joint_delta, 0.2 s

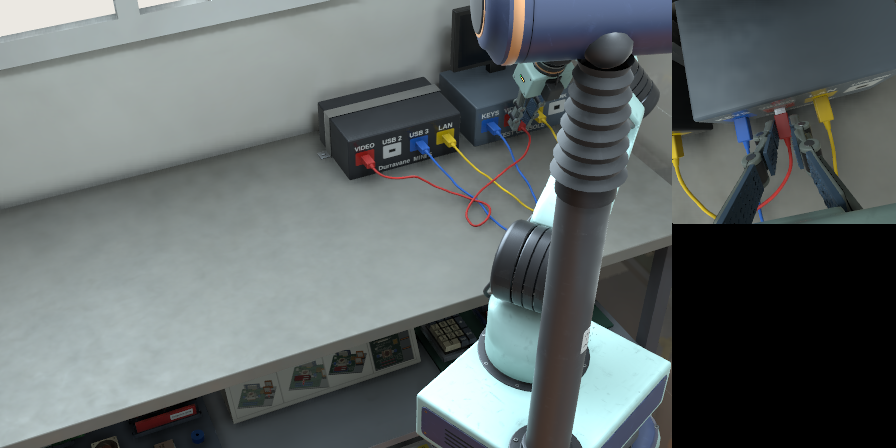R joints -103 -75 -128 46 -43 52 -21, 479 -633 66, 37 -17 -91, -41 -91 0, 17. Torso joints 406. Base. Camera -429 816 1112, 56 -55 -61, -72 -69 -4

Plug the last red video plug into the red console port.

R480484502456501516489483 B500500500
